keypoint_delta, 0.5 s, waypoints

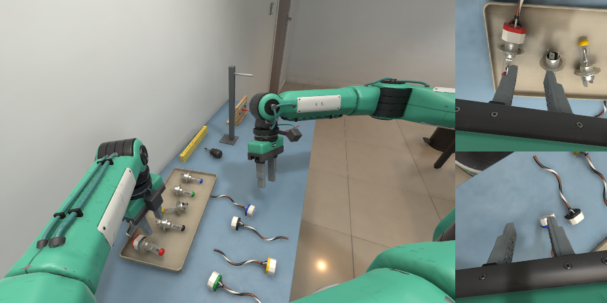R 108 442 430, 5 92 -38, -67 -25 -70, 42. L -193 470 312, 6 100 -2, 35 0 94, 36. Camera 1353, -1 62 79, 100 1 0

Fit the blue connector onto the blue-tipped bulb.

R482530409442503610465530589 L593503675428495517446494512
